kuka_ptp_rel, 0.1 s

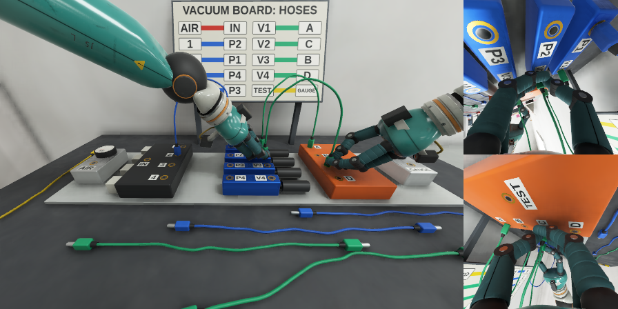R joints 72 79 -88 104 -67 19 32, 515 -231 66, 43 57 -70, -90 31 -30, 0, tips 0 -4 143, 12 -3 142, -12 16 147. L joints 95 35 -104 83 -100 15 80, 563 -68 61, 36 -61 -70, 93 14 35, 0, tips 0 11 144, 12 5 140, -12 -15 146. Torso joints 483. Base. Head 0 29. Camera 199 0 246, 88 0 -48, 0 -100 0

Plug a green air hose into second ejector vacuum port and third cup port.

L: PTP_REL {A1 -0.03, A2 -0.02, A3 -0.01, A4 -0.03, A5 0.06, A6 -0.02, A7 -0.06}
L: GRIP(4.0)
